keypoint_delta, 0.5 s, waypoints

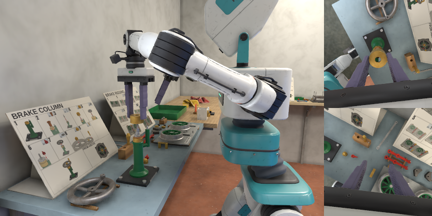R -22 159 1079, -42 91 -2, -4 0 100, 60. L -92 166 779, 0 100 0, -84 0 54, 48. Camera 1219, 0 18 98, 100 1 0

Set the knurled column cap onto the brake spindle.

R500500500 L500545500509499494492499505
